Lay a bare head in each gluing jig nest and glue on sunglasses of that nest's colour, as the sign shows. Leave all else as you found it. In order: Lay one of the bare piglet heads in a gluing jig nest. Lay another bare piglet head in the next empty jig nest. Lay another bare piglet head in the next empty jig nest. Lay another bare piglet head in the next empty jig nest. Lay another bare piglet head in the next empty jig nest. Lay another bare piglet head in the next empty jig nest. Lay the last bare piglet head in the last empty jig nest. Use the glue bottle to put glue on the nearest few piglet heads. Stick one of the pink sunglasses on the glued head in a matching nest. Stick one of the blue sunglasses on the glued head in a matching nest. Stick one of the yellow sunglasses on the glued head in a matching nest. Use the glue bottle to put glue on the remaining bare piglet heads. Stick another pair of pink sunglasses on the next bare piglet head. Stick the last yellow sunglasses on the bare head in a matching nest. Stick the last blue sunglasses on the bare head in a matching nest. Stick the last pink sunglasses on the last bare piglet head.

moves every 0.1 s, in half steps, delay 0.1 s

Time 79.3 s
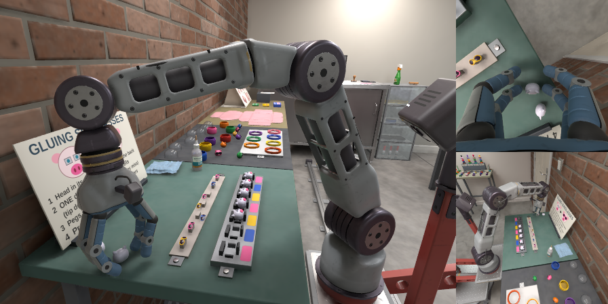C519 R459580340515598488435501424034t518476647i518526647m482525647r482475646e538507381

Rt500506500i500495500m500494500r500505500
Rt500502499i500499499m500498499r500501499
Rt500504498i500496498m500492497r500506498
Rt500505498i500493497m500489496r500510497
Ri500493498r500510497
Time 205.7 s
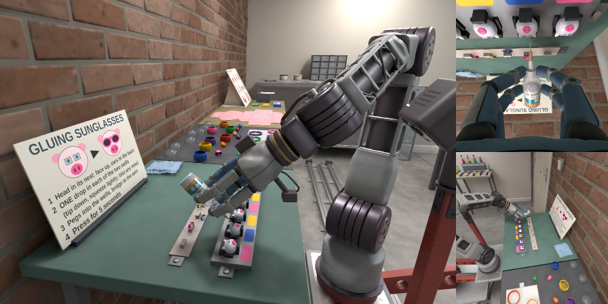C519 R494564360426566513483499402012t518486646i518513646m482521646r482478646e604497417

Rm500486496
Ri500487495
hold
Rm500486495
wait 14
R498498484t500508497i500489496m500488496r500512497
R494498467t500507497i500490496m500489496r500511497
R489498453i500491497m500490497r500510497
R489500451t500506498
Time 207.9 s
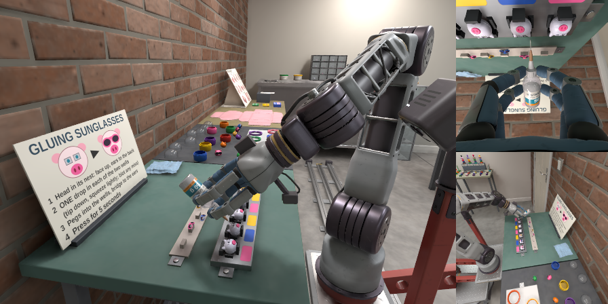C519 R494564357426566513483499402012t518485646i518513646m482521646r482477647e602496416

R491500462i500492497m500491497
R495500479r500509497
Rt500506498
Rr500509498
Rt500505498
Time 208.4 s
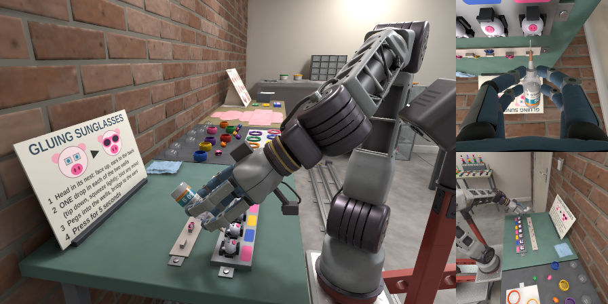C519 R492564349426566513482499402013t518485646i518514647m482522646r482477647e596495411

hold
hold
Rt500508497i500488496m500487496r500513496
Rt500509496i500488495r500514495
Ri500487495m500486495
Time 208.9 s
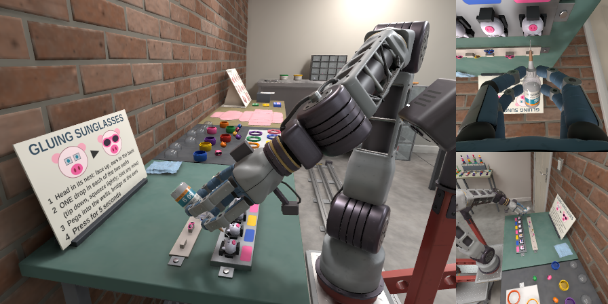C519 R492564349426566513483499402012t518485646i518513646m482521646r482477647e596495411

hold
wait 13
R498500493502502501500t500508497i500489495m500488496r500512496
R499502487t500507498i500490496m500489497r500511497
R499502487t500506498i500491496r500510497
Ri500491497m500490497
